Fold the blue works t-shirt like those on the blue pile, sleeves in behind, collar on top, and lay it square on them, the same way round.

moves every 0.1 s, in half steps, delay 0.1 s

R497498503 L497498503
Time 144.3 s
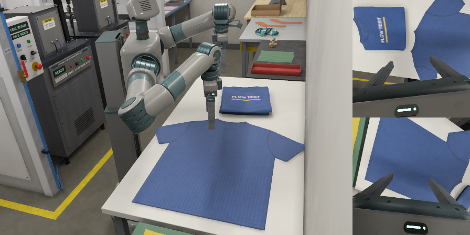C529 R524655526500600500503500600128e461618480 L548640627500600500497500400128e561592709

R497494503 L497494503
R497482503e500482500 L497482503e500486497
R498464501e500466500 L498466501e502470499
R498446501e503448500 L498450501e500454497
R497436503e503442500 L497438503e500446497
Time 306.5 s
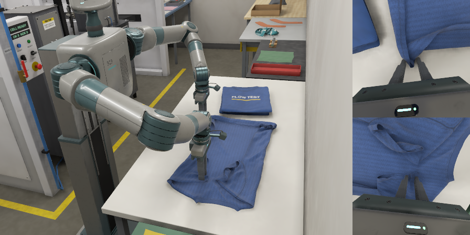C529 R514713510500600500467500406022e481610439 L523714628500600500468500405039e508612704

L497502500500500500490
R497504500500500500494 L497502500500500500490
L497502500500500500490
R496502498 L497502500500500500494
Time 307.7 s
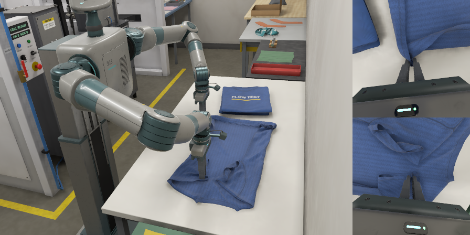C529 R514713510500600500467500406004e481611440 L523714628500600500468500405005e508612704

L497502500500500500493
hold
hold
R499504498 L497500500
hold
hold
R497502497 L497502500
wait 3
R499504498
L497500500
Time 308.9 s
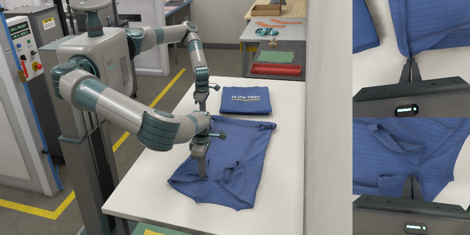C529 R514713510500600500467500405004e481611439 L523714628500600500468500405004e508612704

hold
L497502500
hold
hold
hold
hold
hold
L497500500
hold
R497502497 L497502500
hold
hold
R497504500
L497500500
hold
L497502500
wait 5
L497500500
R497502497
L497502500
hold
R499504498
hold
L497500500
hold
L497502500
hold
R497502497
hold
hold
R497504500
hold
L497500500
hold
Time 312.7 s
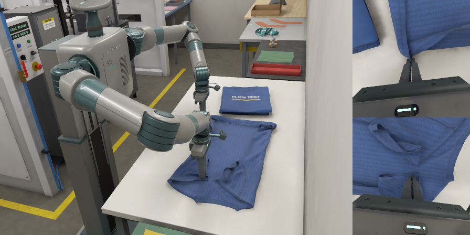C529 R514713510500600500467500406004e481611439 L523714628500600500468500405004e508612704

R497502497 L497502500
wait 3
R499504498
hold
hold
L497500500
hold
hold
R492490499 L498492501
R487476501 L498482501501500502500
R484466503 L500474503
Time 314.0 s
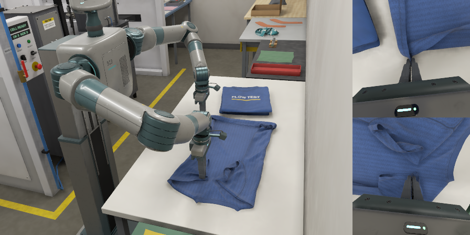C529 R513712510500600500467500406003e480610439 L523714628500600500468500405004e508612704

R484460503 L498468501501500504500
R484456503 L501466502
R486452502 L504466502501500504500
R487450503 L507464502503500503500
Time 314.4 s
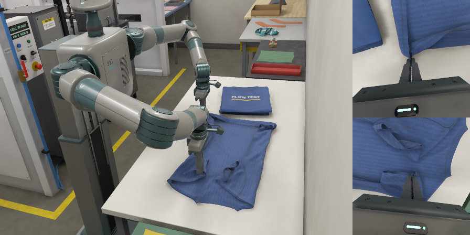C529 R511704511500600500467500405003e480606438 L524708629498600500468500405004e507610705

R489448502e499466496 L510460502504500505500
R493446501e500458497 L513456499504500507500
R497442500e499458496 L517452498502500509500
R503436497500498500500e497456497 L523446496504500510500e510490496
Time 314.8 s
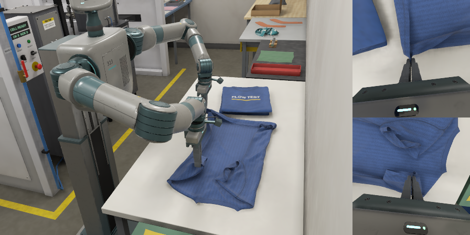C529 R510696511500600500467500406003e479599437 L526702629495600502468500405004e508607705

R506430498 L532442494505500512500e525484480
R512428495 L540440491506500513500e536478471
R516434494 L549442489506500513500
R522448492 L553452488506500513500
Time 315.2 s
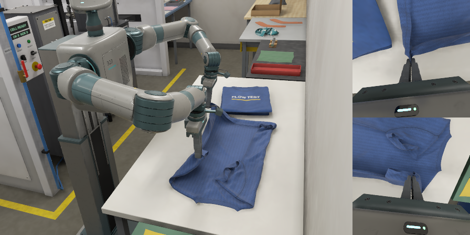C529 R511685511500600500468500405003e479591436 L532692628487599504467500405004e512604702

R523462490 L555464487505500514500
R526480490501500504500 L555480487505500514500
R530490489 L552490486506500513500
R536498487502500506500 L548498485506500513500
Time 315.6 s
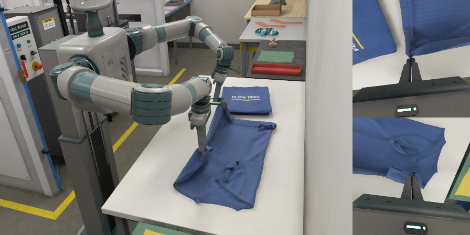C529 R517678509499600500468500405003e479589436 L543686626477597507468500405004e519603695

R539500484502500506500 L546500483505500512500
R544502480502500506500 L544500483504500510500
R545504482501500504500 L542500484505500509500
R544506483501500504500 L538502486505500509500
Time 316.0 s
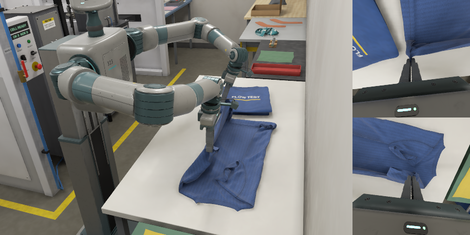C529 R524679507495600502468500405003e480590438 L550687624471595510468500405004e526604687

R542506484 L536504487504500507500
R544508483503500503500 L533506487504500507500
R539508484 L533504487502500506500
R528504489501500502500 L521502490
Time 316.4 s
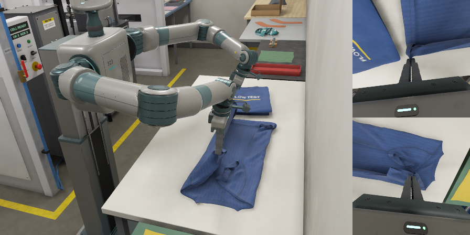C529 R532680504492600503468500405003e482592440 L557688621465593512468500405004e531605679

hold
hold
hold
hold
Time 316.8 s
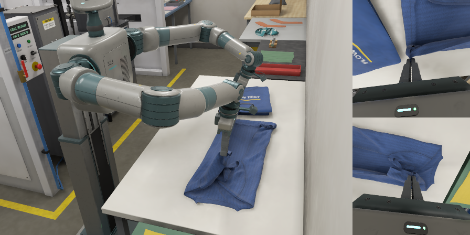C529 R535681503492600503468500405003e483593441 L559688621464593512468500405004e532606678

hold
R497500497
L499498498
hold
hold
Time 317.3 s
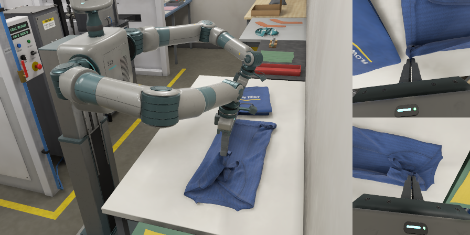C529 R534681503492600503468500405003e483593441 L559688621465593512468500405004e532606678

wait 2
R506508498 L499506498501500502500
R513520494501500502500e511512512 L500516497503500503500
R522532492501500504500 L502528496502500506500
R526538488 L505534496502500506500
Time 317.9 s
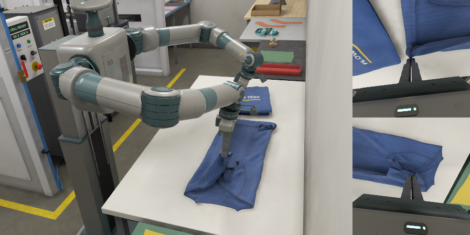C529 R537684502491600503468500405003e484594442 L560691620463592513468500405004e533607676

R529544488501500504500 L506540495504500507500e518516463
R529550488 L506542495504500507500e518520460
R528556489501500504500 L506544495504500507500
R525556489501500504500 L508544493502500509500
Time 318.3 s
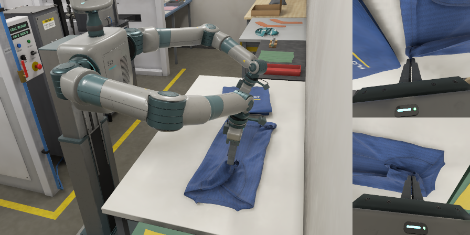C529 R542693500488599504468500405003e487600446 L561698620458590515468500405004e535610670

R521554490502500506500 L509542495504500507500
R517550493 L509538495502500506500
R513544494503500503500 L506532495502500506500
R509538495 L505524496501500504500
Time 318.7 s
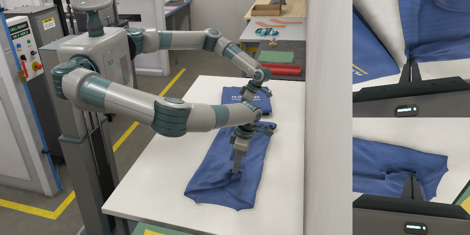C529 R546703499484599505468500405003e489608450 L564706619453587516468500405004e538615664

R506522498 L502514496
R500510497500500500500
R499500498 L499500498
hold
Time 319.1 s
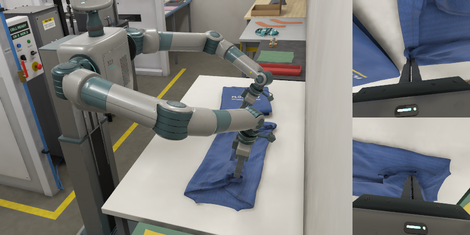C529 R547705499483598506468500405003e490610452 L564708619453587516468500405004e538617662

hold
R499500498500500500510 L497500500500500500510
R499500498500500500524 L496500501500500500524
R497498500
R497492500500500500506 L496494501502500499506
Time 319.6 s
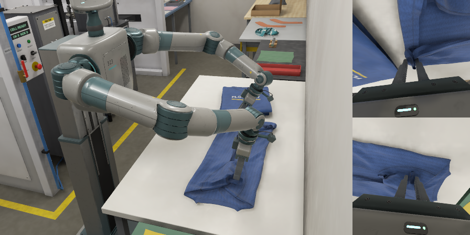C529 R547705499483598506468500405027e490610452 L564708619453587516468500405028e538617662

R497484500500500497500 L500486497500500497500
R497472500499500496500 L506472495498500491500
R493456504496500490500 L513452491493500483500
R491440514497500487500 L518432487490500474500
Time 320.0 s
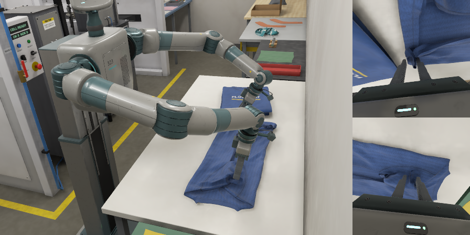C529 R547703499485599505468500405033e489607450 L565706618455588516468500405034e537614665

R484424533494500484500 L526414478488500468500
R480422547495500486503 L527408471489500467503
R483442539496500490500 L521432476492500475500
hold
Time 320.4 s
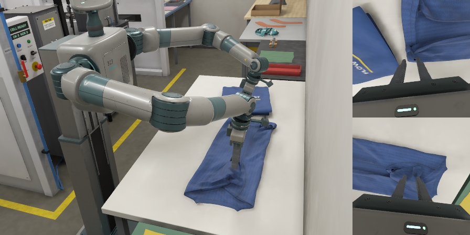C529 R545690505494600502468500405036e488598448 L569692615473596510468500405037e535606673

hold
L500498497
R497498500
hold
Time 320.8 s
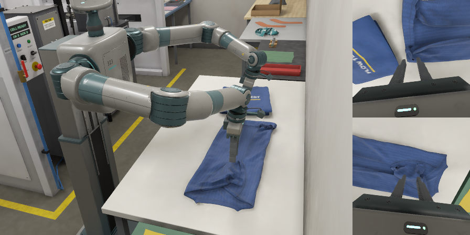C529 R545689506495600502468500405036e488597448 L571690614476597509468500405037e535606673

hold
hold
hold
hold
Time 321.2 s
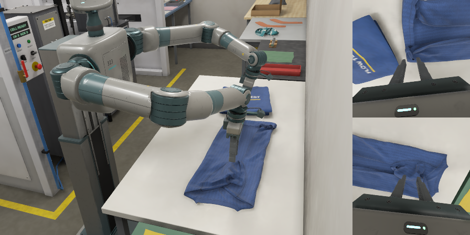C529 R544688506495600502468500405036e488597448 L570690614475597509468500405037e535606673

B500502500
B501508500
B501517501
B502526501
B502535501
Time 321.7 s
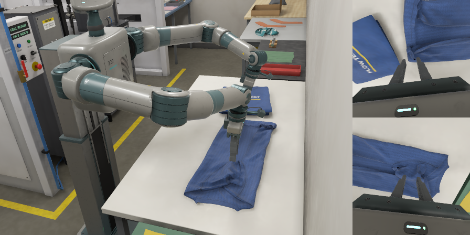C529 R546688510495600502468501405036e491597454 L572689617476597509468501405037e537606679

B503543501
B503550502
B503556502
B504561502
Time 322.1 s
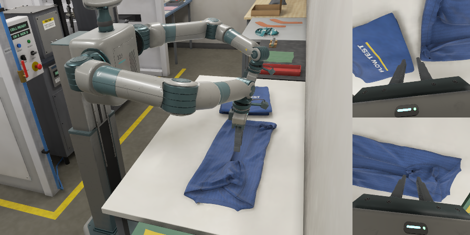C529 R555688532495600502469500405036e500597473 L581690639475597509468500405037e544606699

B504564502
B504567503
B504569503
B505569503
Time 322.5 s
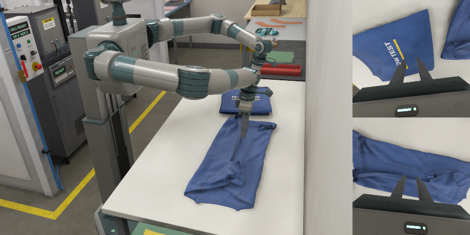C529 R565688555495600502469500405036e512597500 L590690663475597508469500405037e555606726

B505568503
B504566502
B504562502
B504558502
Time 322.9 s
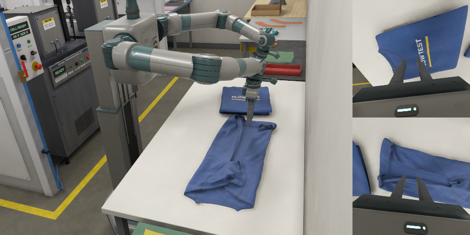C529 R577688583495600502470500405036e523597526 L601690691475597508470500405037e565606752

B503552502
B502545502
B502537502
B502530501
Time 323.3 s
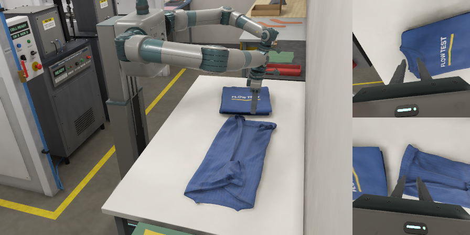C529 R585688603495600501470500404036e531597545 L608690712475597508470500405037e572606771

B502521500
B501512500
hold
hold
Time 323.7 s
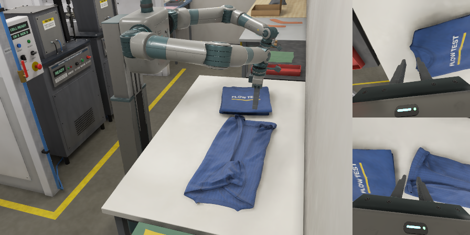C529 R588688611495600501471500404036e534597550 L612690719475597508470500405037e574606777

R496498498
hold
hold
hold
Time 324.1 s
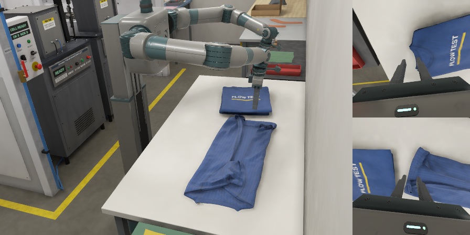C529 R588688610495600502471500404036e534597551 L611689718475597508470500405037e574606777

hold
hold
R479496494500500497500 L499492472500500497500
R465494493499502496500 L504490444
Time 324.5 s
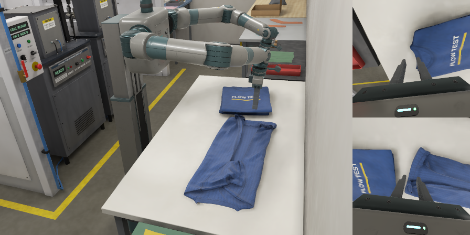C529 R587688610495600502470500404036e533597550 L611690718475597508470500404037e574606776

R451494490499502496500 L507486422499502496500
R448494489499502496503 L506486415498500494503
R445496489498502494500 L506486413498500494500
R444494491498502494500 L505488408498500494500
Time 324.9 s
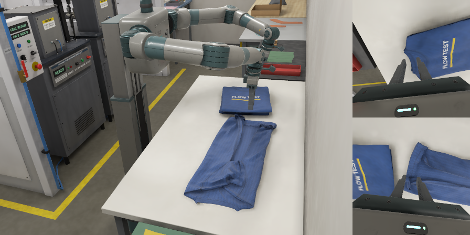C529 R580688609498600501469500405039e529596544 L613688706478597507470500405040e579606767

R441494490498502494500 L504488404498502494500
R441494488498502494500 L503490397498502491500
R441496488498502494500 L503490391
R441496488499502493503 L502492384498500491500e526500405
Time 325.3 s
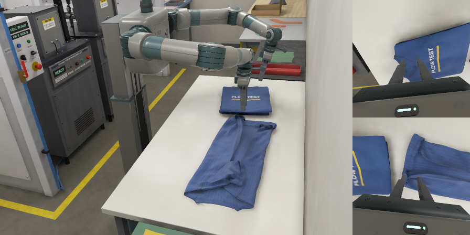C529 R571687607502600499468500405039e524594538 L614686689481598506469500405040e584606755

R443498489498502491500 L501492380496500493500e524498402
R445498489498502491500 L501494374495502491503e520500398
R450498491496504493500 L499496371496502490500e516504391
R457496493496504493500 L499496368496502490500e512504383
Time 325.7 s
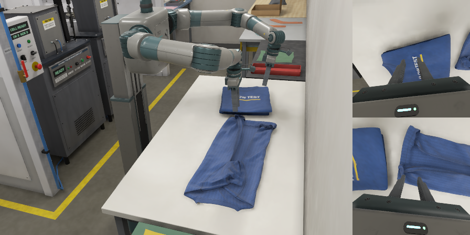C529 R561687605508600498467500406042e520593533 L615685667486599505469500405043e587606737

R464498495496504493500 L498498367496500490500e507506380
R470498497498502491500 L498498367496500490500e501506377
R479500497498502494500 L493500368496502493500e494506378
R484504500498500494500 L489504369496502493500
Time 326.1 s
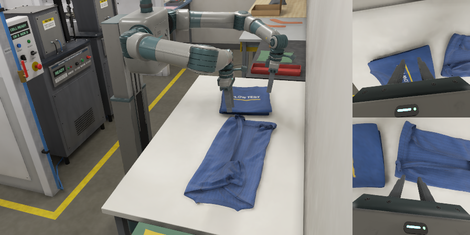C529 R555687603513599496465500406042e518594531 L615685641491600504468501405043e588606717

R489508502 L481508375498502494500
R489510502 L474512379498502494500
R491514502499500498500e502508499 L468516384498502494500
R493516501e504510505 L462520390496502493500
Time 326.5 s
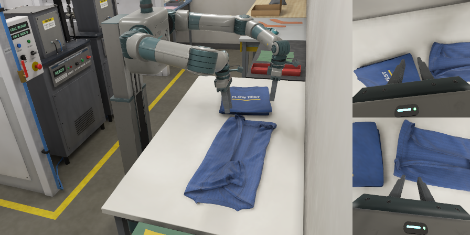C529 R553688603514599495465500406042e517595531 L612687621494600503467501406043e585608696

R494520502499500496500e504512502 L459522398
R494522502 L457522405498502494500
R494520502 L458520409498502494500
R496520501499500498500 L458522415
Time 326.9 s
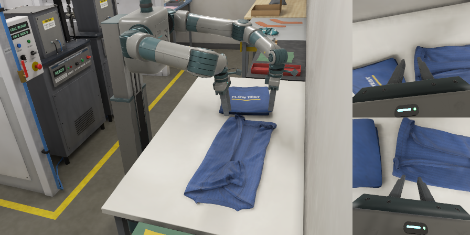C529 R553692603516598494465500406042e518597531 L606691603497600502466501406043e579610679

R496520501499500498500 L458524422497502497500
R498518501 L460522426497502497500
R497518503499500498500 L461520431496502495500
R497518503 L462518438
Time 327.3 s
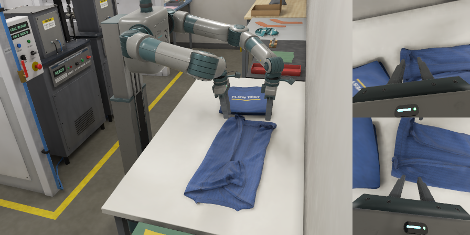C529 R552696603517598494465500406042e518600532 L599696589498600501465500406043e571613666

R497512503499500498500 L473512460
R500504503 L486506481
hold
L498498504499500498500
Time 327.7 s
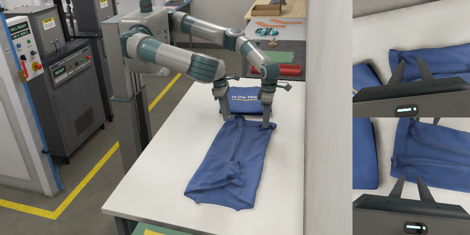C529 R552698603517598493465500406042e518602532 L595698581500600500465500406043e567615660

hold
hold
hold
hold
